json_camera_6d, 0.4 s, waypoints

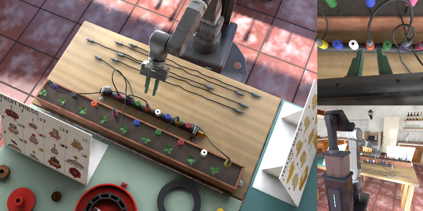R -34 -60 1521, -19 85 50, -94 -30 15, 24. Base. Camera 1519, -3 -38 -92
{"arm": {"position": [-0.034, -0.060, 1.521], "rotation": [-0.277, 0.438, -0.855, -0.941, -0.301, 0.151], "gripper": 0.024}, "base": [0.000, 0.000, 0.000]}

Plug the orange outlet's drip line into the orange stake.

{"arm": {"position": [-0.051, -0.127, 1.488], "rotation": [-0.125, 0.670, -0.732, -0.992, -0.103, 0.075], "gripper": 0.024}, "base": [0.000, 0.000, 0.000]}
